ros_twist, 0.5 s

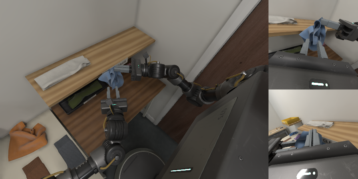R 542 -134 400, 71 70 0, 70 -71 0, 2. L 487 -58 347, 78 -61 -14, -61 -79 0, 28. Camera 224 172 868, 30 -49 -82, -73 -67 13

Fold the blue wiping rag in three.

right_twist: {linear: {x: 0.000, y: 0.000, z: 0.000}, angular: {x: 0.00, y: 0.00, z: 0.00}}
right_gripper: {position: 0.000}
left_twist: {linear: {x: 0.000, y: 0.000, z: 0.000}, angular: {x: 0.00, y: 0.00, z: 0.00}}
left_gripper: {position: 0.000}
